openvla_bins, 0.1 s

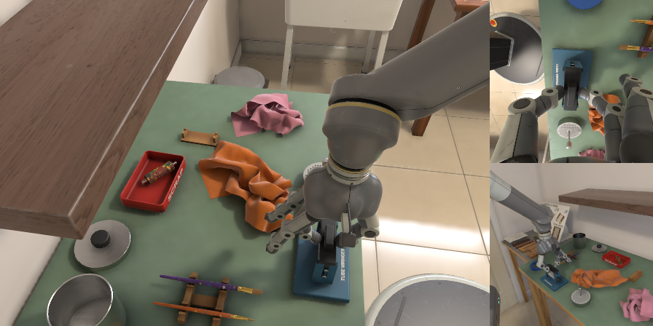R 146 128 672, 1 68 74, -99 -11 11, 21, tips 0 -23 175, 30 95 177, 0 21 177, -30 103 173. Camera 677, -2 -68 -73

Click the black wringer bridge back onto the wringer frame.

128 128 128 128 128 128 15 128 119 131 128 128 128 128 141 134 128 127 129
